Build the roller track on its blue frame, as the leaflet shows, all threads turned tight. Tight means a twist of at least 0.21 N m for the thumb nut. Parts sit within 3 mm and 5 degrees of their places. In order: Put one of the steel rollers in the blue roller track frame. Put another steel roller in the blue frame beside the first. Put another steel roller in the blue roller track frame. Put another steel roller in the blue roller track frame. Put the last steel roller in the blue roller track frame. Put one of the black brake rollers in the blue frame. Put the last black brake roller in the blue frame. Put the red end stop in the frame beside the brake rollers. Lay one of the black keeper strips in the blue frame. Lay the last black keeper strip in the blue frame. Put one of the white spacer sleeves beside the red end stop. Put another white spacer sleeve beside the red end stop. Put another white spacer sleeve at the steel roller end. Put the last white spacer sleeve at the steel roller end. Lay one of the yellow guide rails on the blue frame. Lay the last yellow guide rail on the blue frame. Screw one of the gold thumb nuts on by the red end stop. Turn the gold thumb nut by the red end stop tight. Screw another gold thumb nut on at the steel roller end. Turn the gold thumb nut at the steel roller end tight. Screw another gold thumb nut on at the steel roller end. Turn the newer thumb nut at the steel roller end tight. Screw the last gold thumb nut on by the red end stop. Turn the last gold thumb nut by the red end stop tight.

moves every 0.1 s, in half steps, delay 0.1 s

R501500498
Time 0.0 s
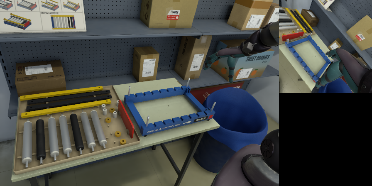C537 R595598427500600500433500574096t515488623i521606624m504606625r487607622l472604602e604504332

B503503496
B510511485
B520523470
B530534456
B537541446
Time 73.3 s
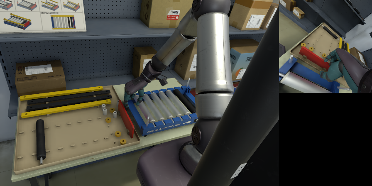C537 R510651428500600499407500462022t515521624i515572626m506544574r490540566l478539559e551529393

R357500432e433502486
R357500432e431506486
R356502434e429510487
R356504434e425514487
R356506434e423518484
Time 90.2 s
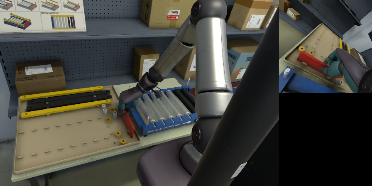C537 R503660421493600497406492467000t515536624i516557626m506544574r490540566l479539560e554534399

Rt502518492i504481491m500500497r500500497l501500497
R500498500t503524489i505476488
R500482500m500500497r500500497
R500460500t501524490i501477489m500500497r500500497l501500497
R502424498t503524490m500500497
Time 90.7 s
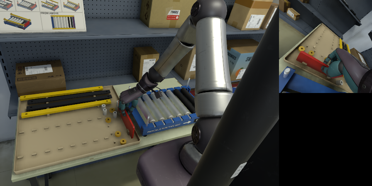C537 R503661421493600497406492467000t516538624i518555625m506544571r490540563l479539557e554534399

R506394501m500500497r500500497e496434433
R517370505m500500497r500500497l500500498e498426417
R530360513500500498500
R553362522501500496500m500500497r500501497l500501498
R574374533501500494500
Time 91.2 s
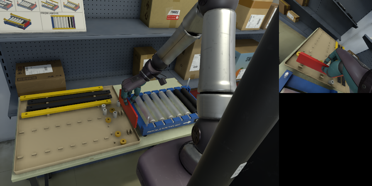C537 R505642422493600498406492466000t515538624i517555625m506544567r490540559l479539553e554523387

R595392543501500492500
R612412551501498492500m500501498r499501499l500501499
R625432557503498492500
R632450562503500490500
R636466563503500490500t504523490r500502499l500501499
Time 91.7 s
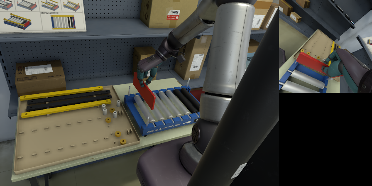C537 R520623429496600499406496466000t515538624i517555625m506545564r490541557l479540552e559516377

R638478563503500490500
R640488564503500490500
R640496564503498490500e530530543
R640506564503500490500
R638512563504498488500
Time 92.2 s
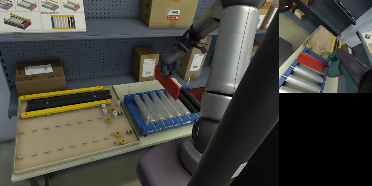C537 R548617443502600501406503466000t515538624i517555625m506545563r490543556l478542551e566519381

R638516563504500488500
R638520563504500488500
R638526563503500490500
R636530563503498490500
R632534560503498490500
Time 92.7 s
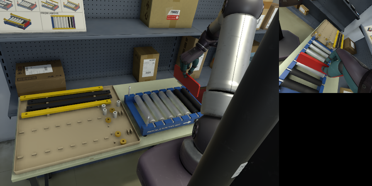C537 R575620456509600503407510466000t515538624i517555625m506545563r490543556l478542551e574528392

R625536557505500491500
R602534546505500493500
R576534534
R546546519503500496500t505523490e518550529
R523562510
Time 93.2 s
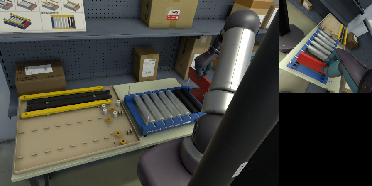C537 R596627467514599505407515466000t515538624i517555625m506545563r490543556l478542551e584542401

R508574503
R502578498
R500564498
R499544496
R498524498
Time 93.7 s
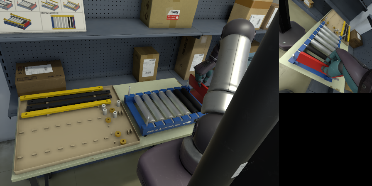C537 R601641469515599506407516466000t515538624i517555625m506545563r490543556l478542551e585549405

hold
hold
hold
hold
hold
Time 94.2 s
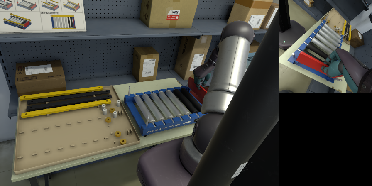C537 R601644469515599506407516466000t515538624i517555625m506545563r490543556l478542551e586551406

hold
R499496496
R497496495
hold
hold
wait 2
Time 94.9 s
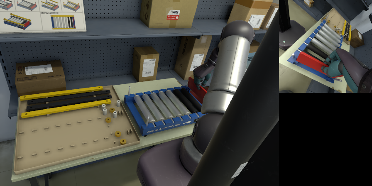C537 R600644468515599506407516466000t515538624i517555625m506545563r490543556l478542551e586550406

R500500498
R501504496500502498500
R501508496502504498500
R501512496502506498500
R499512496
R498514498
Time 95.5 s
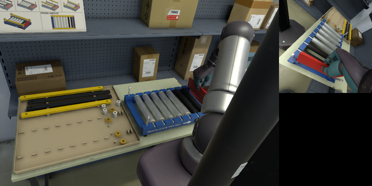C537 R601646468516599507407517468000t515538624i517555625m506545563r490543556l478542551e585550406

R498510498
R496506497
R495504495
R493502495
R496502497499500506500
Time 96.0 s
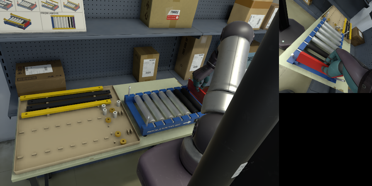C537 R600648468516599507407517468000t515538624i517555625m506545563r490543556l478542551e586551406

R504502501496500512500
R510504501493500517500
R514504504491500519500t506523490
R514504504491500519500
R514506504491500519500
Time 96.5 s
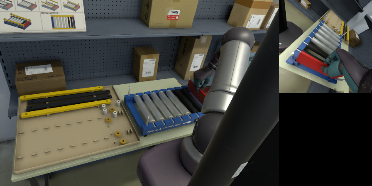C537 R601649469508600503406508468000t515538624i517555625m506545563r490543556l478542551e589555407

R514506502493500519500
R514508502493502517500
R514508502493502517500
R510510501
R506512499497500508500
